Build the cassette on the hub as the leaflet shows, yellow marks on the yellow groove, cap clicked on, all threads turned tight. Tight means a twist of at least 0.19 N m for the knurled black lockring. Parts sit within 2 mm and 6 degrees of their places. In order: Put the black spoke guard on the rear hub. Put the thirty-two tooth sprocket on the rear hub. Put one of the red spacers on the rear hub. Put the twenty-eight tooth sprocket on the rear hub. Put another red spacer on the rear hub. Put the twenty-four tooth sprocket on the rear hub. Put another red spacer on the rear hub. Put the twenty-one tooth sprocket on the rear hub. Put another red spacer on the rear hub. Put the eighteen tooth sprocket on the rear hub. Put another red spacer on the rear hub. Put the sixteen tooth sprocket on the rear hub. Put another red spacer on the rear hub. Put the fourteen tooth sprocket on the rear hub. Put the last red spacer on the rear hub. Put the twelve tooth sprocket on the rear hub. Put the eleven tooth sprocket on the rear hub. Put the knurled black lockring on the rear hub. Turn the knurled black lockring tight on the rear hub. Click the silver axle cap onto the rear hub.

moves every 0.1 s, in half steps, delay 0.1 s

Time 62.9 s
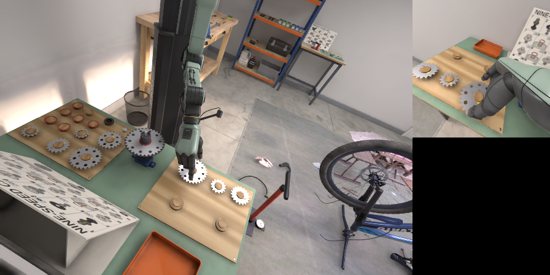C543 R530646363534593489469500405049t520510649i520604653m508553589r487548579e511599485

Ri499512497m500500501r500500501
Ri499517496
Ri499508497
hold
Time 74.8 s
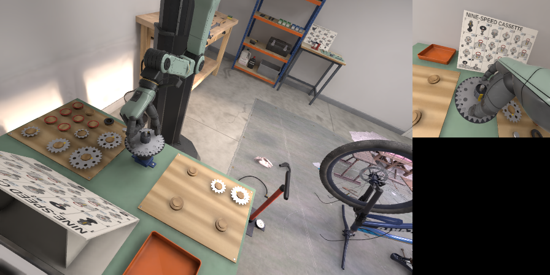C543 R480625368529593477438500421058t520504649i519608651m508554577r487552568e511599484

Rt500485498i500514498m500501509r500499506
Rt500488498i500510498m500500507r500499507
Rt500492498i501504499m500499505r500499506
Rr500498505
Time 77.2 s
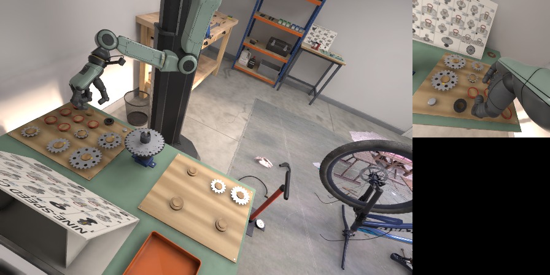C543 R419639410520597483439499421022t522528627i522586631m508553588r487549578e502599480

R420530555t500497501i500502499
R423530553503502505500
R430530551505502505500r500499500
R451532536503500505500
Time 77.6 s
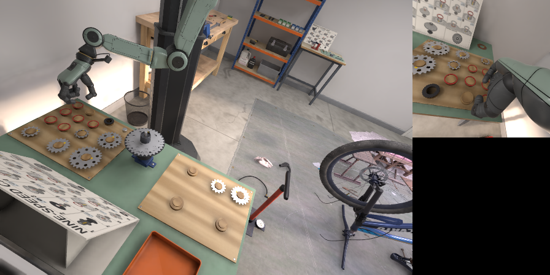C543 R402646422517597485438499421025t522526628i522587630m508553590r487549580e491597478

R472534519
R488522507
hold
hold
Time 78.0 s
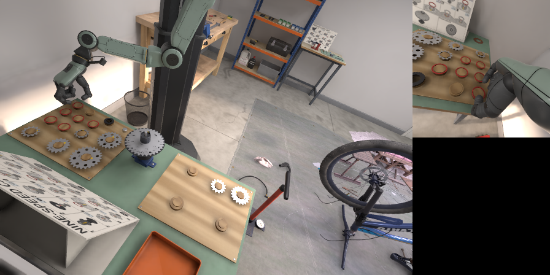C543 R396651426516598486439498421025t522526628i522587630m508553590r487548580e486596478

hold
R502512501502500501500
R502526501
R502526501
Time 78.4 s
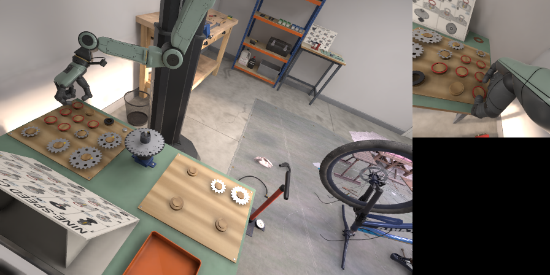C543 R396653426516598486439499421025t522526628i522587630m508553590r487548580e486596478

R502518501
R499510502
hold
hold
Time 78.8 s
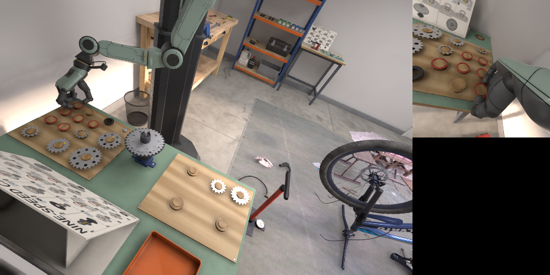C543 R396657426516598486439499421025t522526628i522587630m508553590r487548580e486596478

hold
Rt500503500i500497500
Rt500505500i501495500
hold
Ri501495500
Rt500499500i500499500
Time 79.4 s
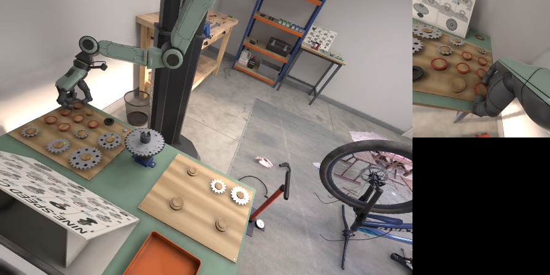C543 R396656426515598486439499421020t522529629i523583630m508553590r487548580e486596478

Rt500500499i500498499m500500497r500501497
Rm500499496r500500496
Rt500503499i500498499
Ri500498500m500500496r500500497
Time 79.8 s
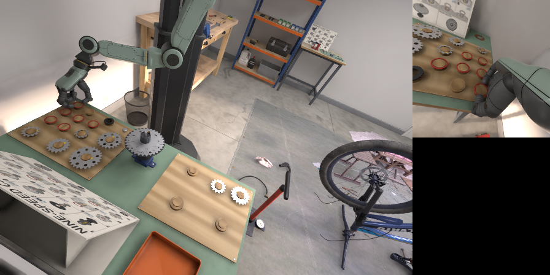C543 R396657426516598486439499421020t522529628i523583630m508552586r487548576e486596478

Rm500500496r500501497
hold
Rm500500498r500501498
hold
R500494500
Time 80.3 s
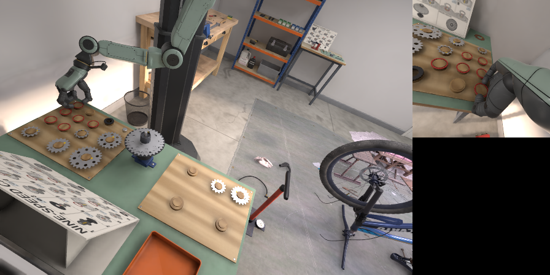C543 R396656426515598486439499421019t522529629i523583630m508552582r487550573e486596478

R502486501
R502478501
R501472498
R501476498
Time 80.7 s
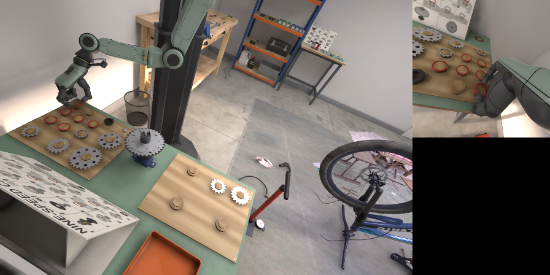C543 R396652426515598486439499421019t522530628i523583631m508552582r487550573e486596478

R500488500
hold
hold
hold
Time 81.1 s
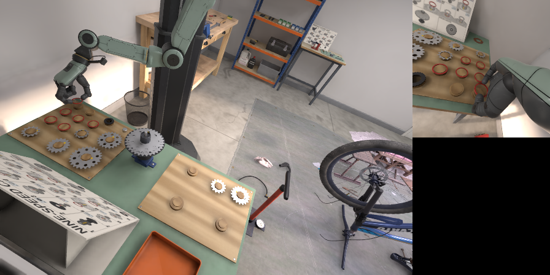C543 R396650426515598486439499421019t522530628i523583631m508552582r487550573e486596478

R510482493
R526466482
R546458467502500501500
R564458456502500499500
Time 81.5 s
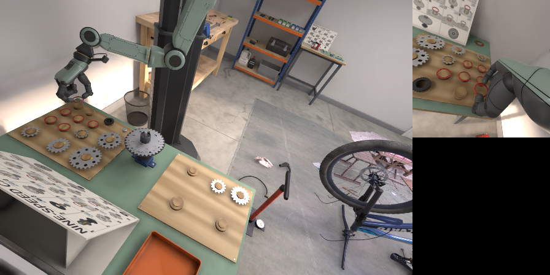C543 R402644422515598487439499421019t522530628i523583631m508552582r487550573e491597478

R572460450502500499500
R573460448502500499500
R573458448
R572458450501500496500
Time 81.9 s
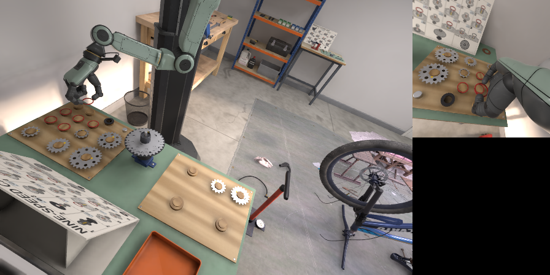C543 R418635411515598489438501421019t522530628i523583631m508552582r487550573e500598479

R574458450
R573458448502498499500
R575460448502498499500
R573458448501500496500
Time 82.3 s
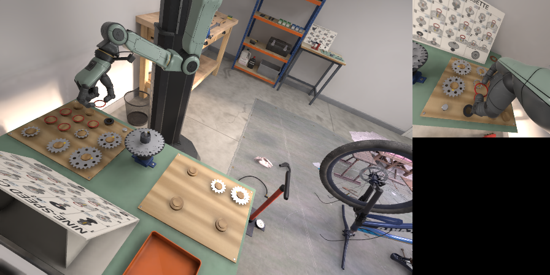C543 R435626399516598491439503421019t522530628i523583631m508552582r487550573e505599479

R573460448501500496500
R573462448
R577468447501498498500
R577474447503498497500
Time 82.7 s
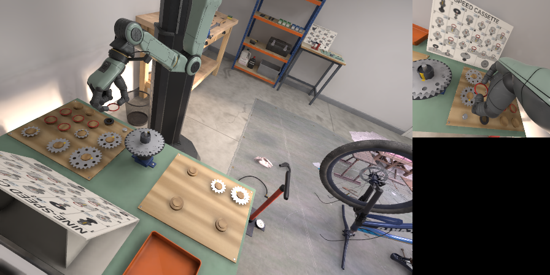C543 R449618389517598492438504421019t522530628i523583631m508552582r487550573e506599478

R578484445
R580490443501500498500
R580496443501500498500
R578502445503500497500
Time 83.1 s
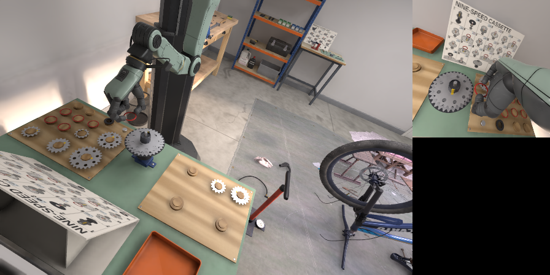C543 R469615376518598494438507421019t522530628i523583631m508552582r487550573e506598474

R565510454
R548520468
R525528484
R507528496
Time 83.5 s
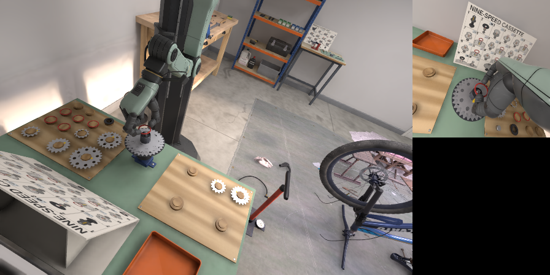C543 R480619368519598496438508422019t522530628i523583631m508552582r487550573e507598471

R500516500
hold
Rt500501500i501496498
R500500500
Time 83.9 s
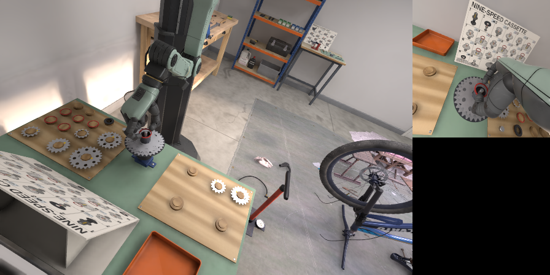C543 R480621368519598495439508422019t522530628i523583631m508552582r487550573e507598472

hold
R501504502
R501506504500498500500
R499506502
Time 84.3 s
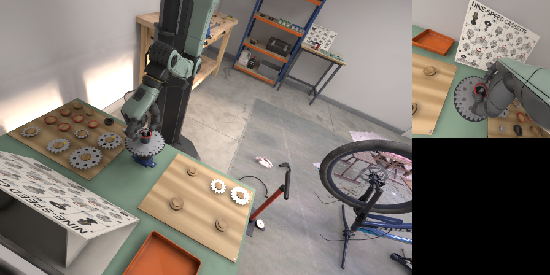C543 R480622369519598496439508421019t522529629i523582630m508552582r487550573e508598473

R500506500
hold
R501500502
R503500503
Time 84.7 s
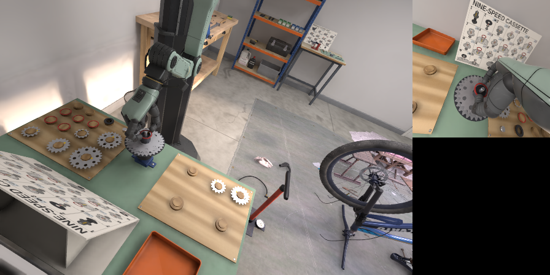C543 R480623369519598496439508421019t522529629i523582630m508552582r487550573e508598473

R503500503499500502500
R501502502496500505500
R501502502492500506500i500498500
R501502502490500507500
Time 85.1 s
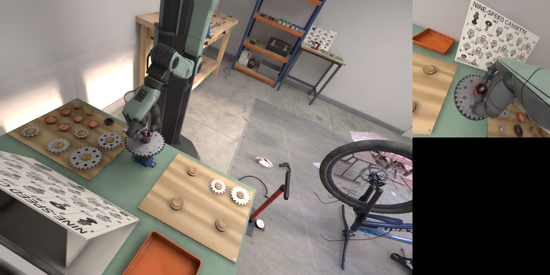C543 R481623369516598493439504421019t522529629i523582630m508552582r487550573e509599476

R501504502490500507500
R500504500495500505500
hold
R499504498
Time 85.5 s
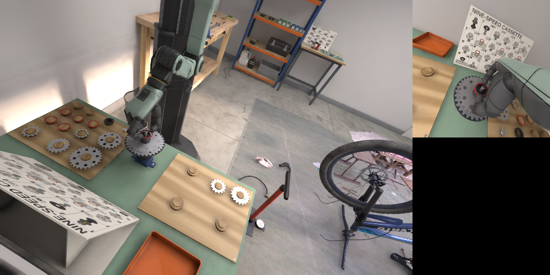C543 R481623369512599488439498421019t523529629i523582630m508552582r487550573e510599480

R498504499500500500500
R500504500
hold
hold
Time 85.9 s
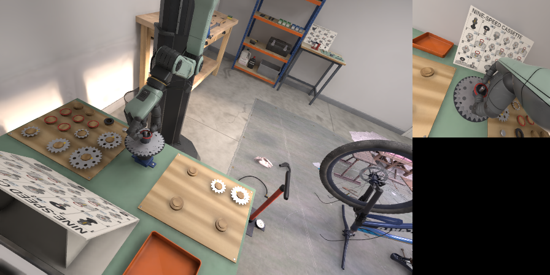C543 R480623369512598488439497421019t523529629i523582630m508552582r487550573e510599480

R500508500
R500512500
R499514502497500495500
R499510502494500490500
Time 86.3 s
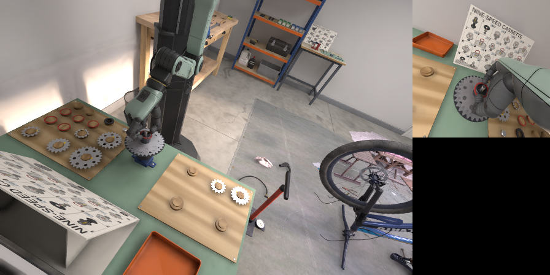C543 R480625369513598487439498421019t523529629i523582630m508552582r487550573e510599481

R499508502488500484500t500502499i500497500
R499510504483500479500t500502499
R497510503482500476500
R497508503480500476500
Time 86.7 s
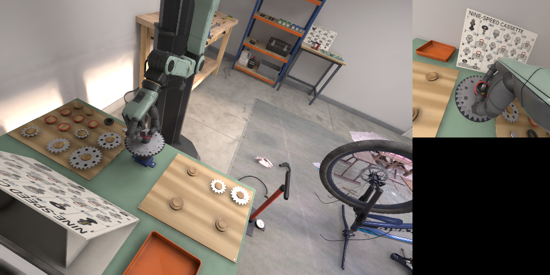C543 R481626369526594478439498421018t523530628i523582631m508552582r487550573e511599484

R497508503483500479500
R498510501488500484500m500500499
R500512500493500490500t499501500i501497499
R500512500
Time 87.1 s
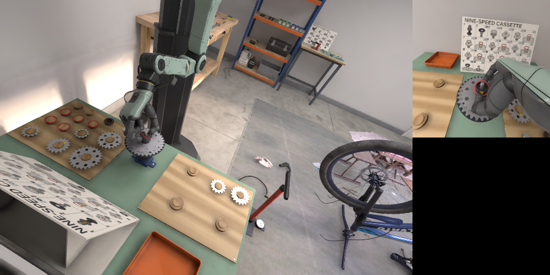C543 R481627369539586468439498421018t524530628i523582631m508552581r487550573e513599488

hold
Ri500497499
hold
R500500500
hold
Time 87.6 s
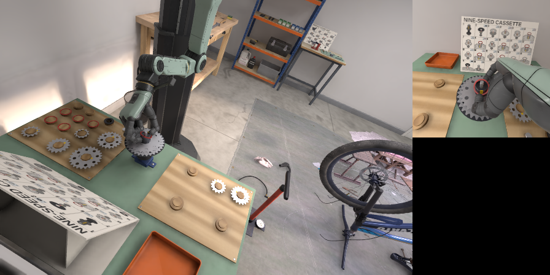C543 R481628369540586467439498421018t523530629i523582630m508552581r487550573e513599488

hold
Rt499502499
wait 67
Rt499500500i500499500
Rt500499500i500501500
hold
Rt500499500i500501500
Rt500499500i500501500
Rt500497500i500503500
Rt500496500i500504500
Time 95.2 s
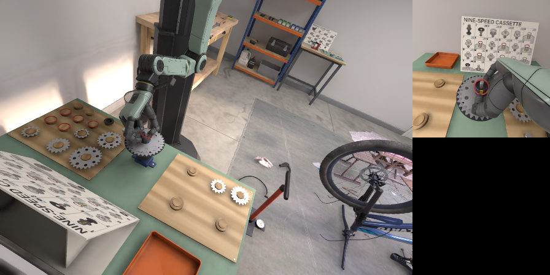C543 R481628369540586467439498421021t523528629i523584630m508552581r487550573e513599488

hold
Rt500499500m500500504r500499503
Rm500500506r500499505
R500496500m500500507r500499506
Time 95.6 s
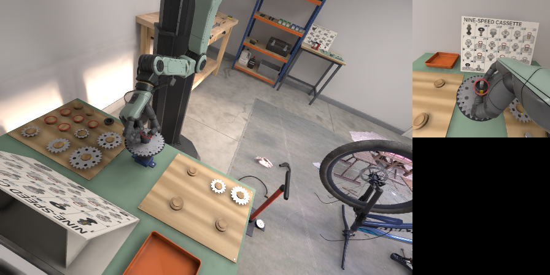C543 R481628369540586468439498421027t522524629i523587630m508552582r487549573e513599488

R501492498t500501500m500499504
R501486498m500500504
R500478500m500500502
R500474500m500501501
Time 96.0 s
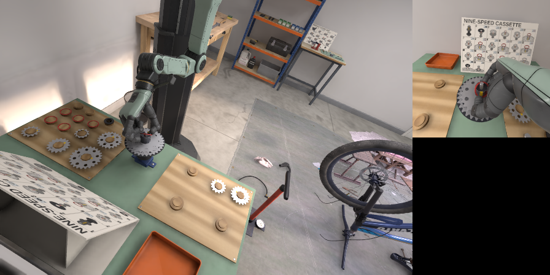C543 R481626369540586467439498421025t522525629i523587630m508552589r487548579e513599487

R500476500
R500486500r500500501
hold
hold
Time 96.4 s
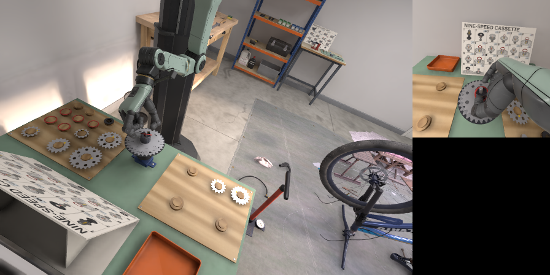C543 R481621369539586467439498421025t522526629i523587630m508552589r487548579e513599486

R501500504499510496500
R500500506498522491500
R500500508497528489500
R500498508497532489500
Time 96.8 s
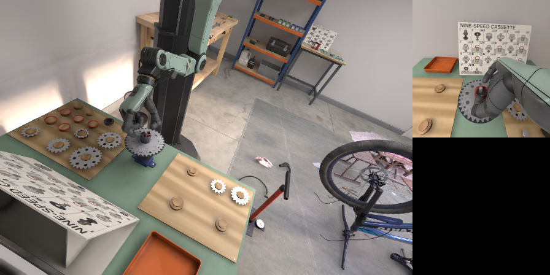C543 R481621369540584463431501428025t522526629i523587630m508552589r487548580e514599490

R500500508497534487500
R500502508497534487500
R502502509497532487500
R502500509495532488500
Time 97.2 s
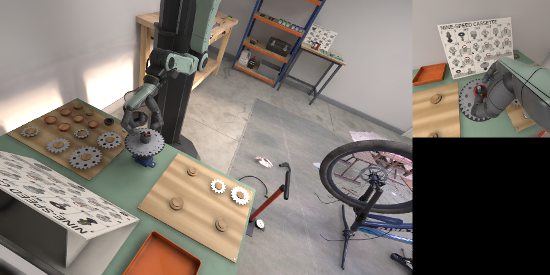C543 R480621371536579451415507448025t522526629i523587630m508552589r487548580e516598495

R502500509495534488500
R502500509497534487500
R500498506497534487500
R500500506497532487500
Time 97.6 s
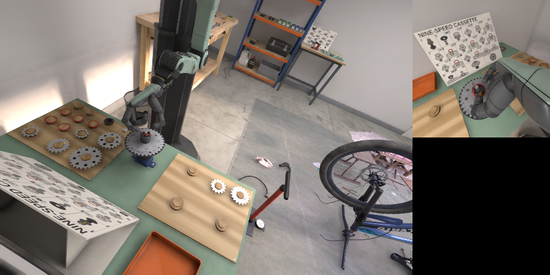C543 R480621372530574440405515471025t522526629i523587630m508552589r487548580e515598499

R502502509497532487500
R502500509497532487500
R503500505499528489500
R501500502498522491500
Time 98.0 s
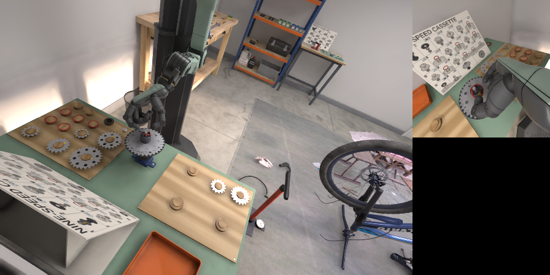C543 R480621374522571433403523492025t522526629i523587630m508552589r487548580e514598499

R499500502500512494500
R499500502501504498500
R500500500
hold
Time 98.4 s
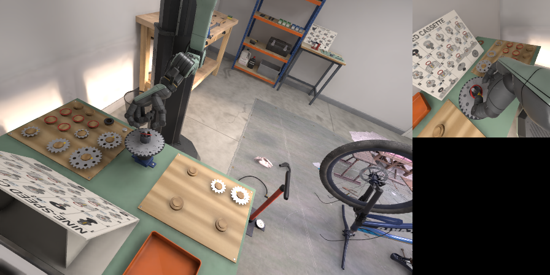C543 R480621374517569430404527503025t522526629i523587630m508552589r487548580e513598498

hold
hold
R502506492502504501500
R504510487504510501500
R504512485506512502500
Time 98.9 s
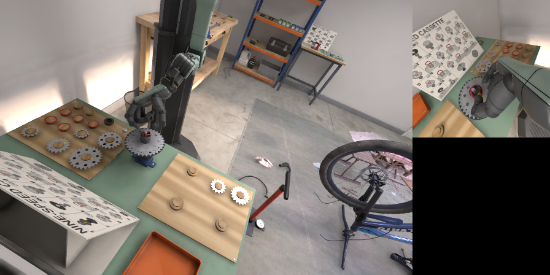C543 R480621374516570430404527504025t522526629i523587630m508552589r487548580e513598497

R504512485506510502500
R504510487502506501500
R502508492
R501504496
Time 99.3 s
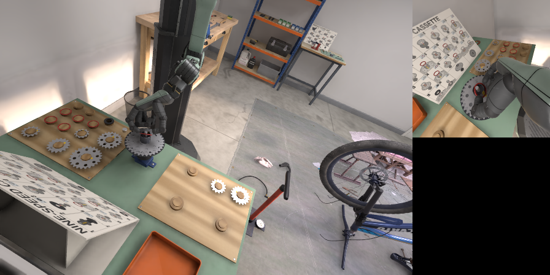C543 R481624370511572431404526512025t522526629i523587630m508552589r487548580e512599492

hold
R500500500
hold
Rt500502500i500498500
Rt500505500i500495500
hold
